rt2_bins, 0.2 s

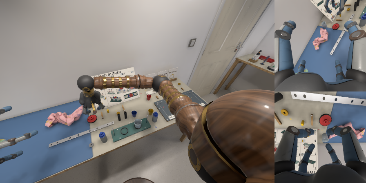R 695 8 171, 32 8 -94, 67 69 29, 67, tips 0 -43 179, 44 0 179, 0 44 179, -44 0 178. L 576 349 309, 66 -53 -54, -56 -82 12, 195, tips 0 110 179, 110 0 179, 0 -110 179, -110 0 179. Base. Camera 108 -37 773, 64 -35 -68, -48 -88 0

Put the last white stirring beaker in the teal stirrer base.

0 159 149 127 127 128 129 166 128 128 128 128 128 128 128 128 128 128 128 128 128 128 128 128 128 128 0 128 128 128 128 128 128 128 128 128 128 128 128 128 128 128
